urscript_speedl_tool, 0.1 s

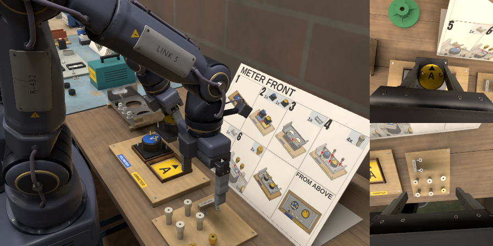R 34 446 557, 0 100 0, 52 0 -85, 110. L -28 466 842, 33 92 21, 54 0 -84, 56. Base. Camera 595, 0 49 87, 100 0 0

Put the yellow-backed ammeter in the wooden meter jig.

speedl(in_tool([0.000, 0.000, 0.000, 0.00, 0.00, 0.00]), a=5) # right
rq_move(0) # right
speedl(in_tool([-0.150, 0.136, 0.023, -0.02, -0.04, 0.05]), a=5) # left
rq_move(147) # left
set_base([0.000, 0.000, 0.00])
